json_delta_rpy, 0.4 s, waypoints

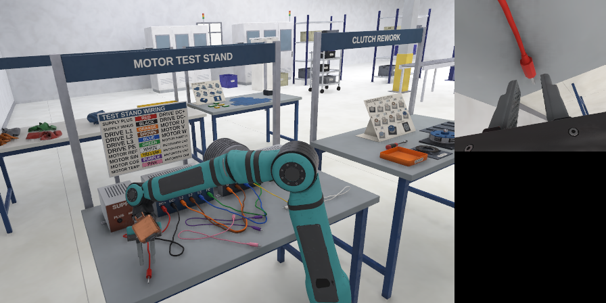R 462 468 51, -47 16 -87, -33 -94 1, 27. Base. Camera -437 643 735, 82 -46 -33, -51 -86 -5

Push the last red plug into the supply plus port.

{"arm": {"position": {"x": -8.7, "y": 3.4, "z": -34.3}}, "base": {"forward": 0.1, "left": 0.0, "turn_left": 0.0}}
